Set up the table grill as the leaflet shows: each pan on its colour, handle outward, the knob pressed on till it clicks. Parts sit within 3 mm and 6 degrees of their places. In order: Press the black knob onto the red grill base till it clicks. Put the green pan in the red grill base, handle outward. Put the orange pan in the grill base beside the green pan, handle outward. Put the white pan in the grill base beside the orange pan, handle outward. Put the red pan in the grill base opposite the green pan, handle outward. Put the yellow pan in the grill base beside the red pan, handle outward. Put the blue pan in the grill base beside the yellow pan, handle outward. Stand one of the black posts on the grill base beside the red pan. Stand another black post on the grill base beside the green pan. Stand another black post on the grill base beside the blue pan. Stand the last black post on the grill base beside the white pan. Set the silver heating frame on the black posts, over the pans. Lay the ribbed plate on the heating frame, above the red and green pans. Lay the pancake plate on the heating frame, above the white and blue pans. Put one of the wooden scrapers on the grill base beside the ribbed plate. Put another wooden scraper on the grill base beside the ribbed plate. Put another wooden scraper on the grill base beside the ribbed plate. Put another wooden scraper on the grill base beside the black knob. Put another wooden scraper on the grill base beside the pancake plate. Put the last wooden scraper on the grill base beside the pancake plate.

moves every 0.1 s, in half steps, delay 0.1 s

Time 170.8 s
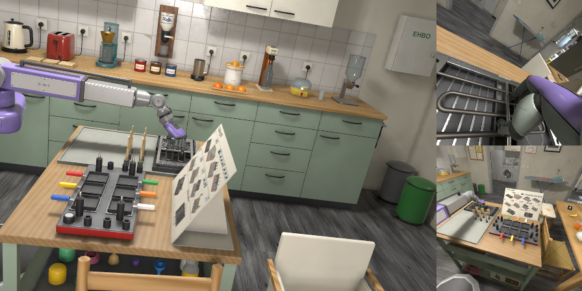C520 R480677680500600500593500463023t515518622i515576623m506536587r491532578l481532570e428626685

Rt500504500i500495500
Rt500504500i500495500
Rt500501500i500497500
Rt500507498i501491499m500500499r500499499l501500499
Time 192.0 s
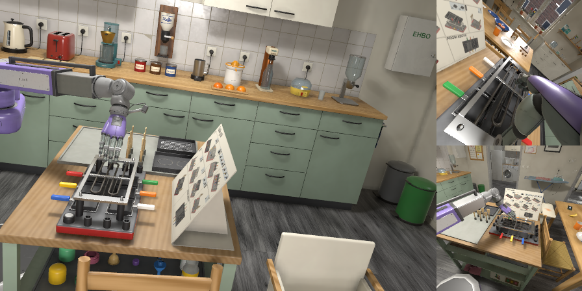C520 R434652583499600503507503400093t515470610i521623605m504624610r487625606l470619584e406603619

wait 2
R500498500
hold
R500500503
R500500503
hold
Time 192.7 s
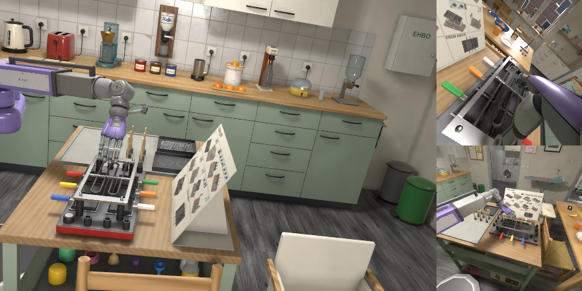C520 R434652583499600503507503400093t515470610i521623605m504624610r487625606l470619584e406604619

hold
R514494517t500502503i500497503m500497503r500498502l501497504
R532492536t500505505i500494505m500494505r500494505l502494506
R549498556t500510506i500491507m500490507r500491507l501491509
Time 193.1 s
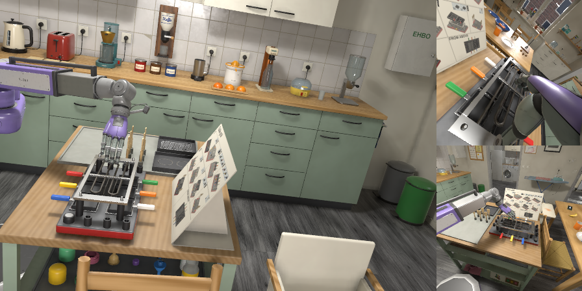C520 R436651586499600503507503400093t515471611i521622607m504623611r487624607l470617585e407604620

R560506572t500511506i500495504m500495504r500490507l501496504
R565512581t500508504i500495504m500495504r500496503l500496504
R565514587500498500500t500503503i500499500m500501500r500497502
R561514591t500501501i500495502m500497501
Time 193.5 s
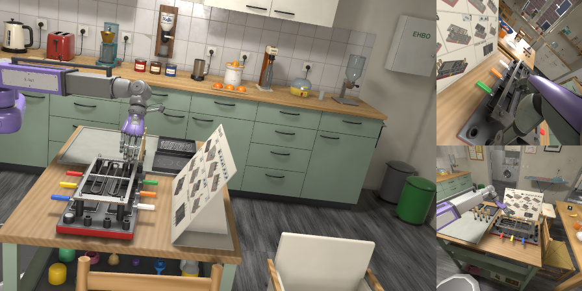C520 R449653601498600503507503400093t515482619i521614613m504615617r487615614l472610592e418605632

R558514593t500492496i500497502m500498501r500499501
R553516594t500497497m500497502r500499501
R550516594t500501499
R547516597
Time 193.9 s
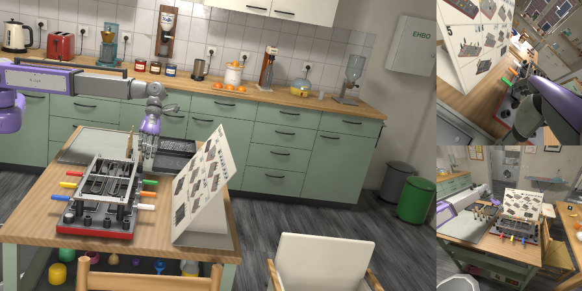C520 R461657621498600503508503400093t515479617i521611615m504613618r488613615l471609593e430608649

R543516598500500497500t500506502i500497501m500498501
R540516600t499500500i500500499m500500499
R536514602t499500500i500501499m500500499
R533514601t500499500m500501500
